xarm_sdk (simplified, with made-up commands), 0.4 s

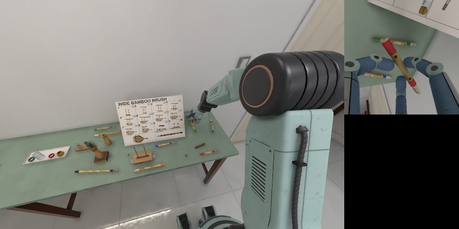R 549 -81 146, 43 -1 -90, 88 -22 42, 21, tips 0 -21 132, 11 6 147, -19 10 132. Base. Camera 54 192 698, 70 -16 -70, -22 -98 0
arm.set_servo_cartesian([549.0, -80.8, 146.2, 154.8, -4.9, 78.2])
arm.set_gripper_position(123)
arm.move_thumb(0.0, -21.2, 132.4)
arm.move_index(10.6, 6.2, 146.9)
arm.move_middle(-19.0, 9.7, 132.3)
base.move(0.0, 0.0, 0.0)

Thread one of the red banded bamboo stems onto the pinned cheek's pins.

arm.set_servo_cartesian([490.7, -7.3, 178.4, 156.7, 4.3, 100.4])
arm.set_gripper_position(33)
arm.move_thumb(0.0, -21.1, 133.1)
arm.move_index(5.1, 2.6, 144.4)
arm.move_middle(-18.4, 10.7, 132.4)
base.move(0.0, -0.1, 0.0)
